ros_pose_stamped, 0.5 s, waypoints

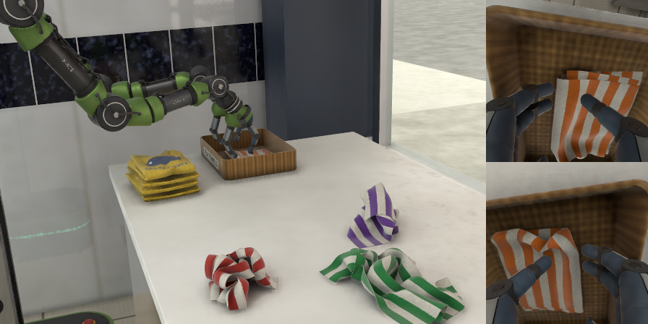R 702 -79 69, 5 5 -100, -100 4 -5, 38, tips 0 -28 146, 12 27 147, -12 27 147. L 703 75 68, 5 -5 -100, 100 2 5, 34, tips 0 26 145, 12 -25 146, -12 -26 146. Base. Camera 132 -1916 644, 28 91 -30, 95 -31 -5
right_pose: {position: {x: 0.7017, y: -0.0788, z: 0.0685}, orientation: {x: -0.694, y: 0.719, z: -0.001, w: 0.035}}
right_gripper: {position: 0.0382}
right_thumb: {thumb_x: 0.0000, thumb_y: -0.0282, thumb_z: 0.1457}
right_index: {index_x: 0.0115, index_y: 0.0270, index_z: 0.1465}
right_middle: {middle_x: -0.0115, middle_y: 0.0271, middle_z: 0.1467}
left_pose: {position: {x: 0.7027, y: 0.0750, z: 0.0684}, orientation: {x: 0.700, y: 0.713, z: 0.001, w: 0.037}}
left_gripper: {position: 0.0344}
left_thumb: {thumb_x: 0.0000, thumb_y: 0.0263, thumb_z: 0.1451}
left_index: {index_x: 0.0115, index_y: -0.0249, index_z: 0.1461}
left_middle: {middle_x: -0.0115, middle_y: -0.0255, middle_z: 0.1463}
base: {forward: 0.0000, left: 0.0000, turn_left: 0.000}

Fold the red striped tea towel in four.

right_pose: {position: {x: 0.6904, y: -0.0781, z: 0.1106}, orientation: {x: -0.694, y: 0.719, z: 0.000, w: 0.034}}
right_gripper: {position: 0.0385}
right_thumb: {thumb_x: 0.0000, thumb_y: -0.0286, thumb_z: 0.1457}
right_index: {index_x: 0.0115, index_y: 0.0271, index_z: 0.1464}
right_middle: {middle_x: -0.0115, middle_y: 0.0277, middle_z: 0.1467}
left_pose: {position: {x: 0.6920, y: 0.0747, z: 0.1099}, orientation: {x: 0.700, y: 0.713, z: 0.001, w: 0.037}}
left_gripper: {position: 0.0346}
left_thumb: {thumb_x: 0.0000, thumb_y: 0.0267, thumb_z: 0.1452}
left_index: {index_x: 0.0115, index_y: -0.0254, index_z: 0.1461}
left_middle: {middle_x: -0.0115, middle_y: -0.0254, middle_z: 0.1463}
base: {forward: 0.0000, left: 0.0001, turn_left: 0.000}
